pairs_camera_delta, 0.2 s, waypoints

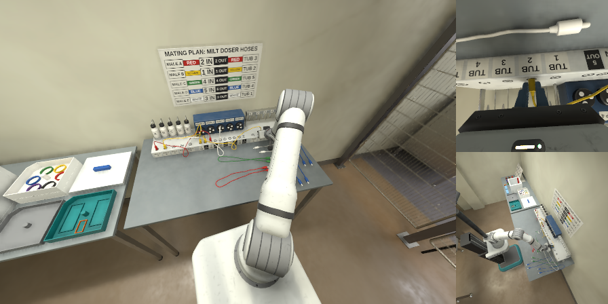R 228 -135 1048, -18 -20 96, -97 17 -15, 13. Base. Head -17 47. Camera 747, 0 -68 -73

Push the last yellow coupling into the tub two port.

position x=+0 y=-3 z=-2 rotation rx=+0.3 ry=+0.1 rz=+0.0 grip=-13 | base forward=+0 left=+0 turn_left=+0.0 | head pan=+0.0 tilt=-0.2
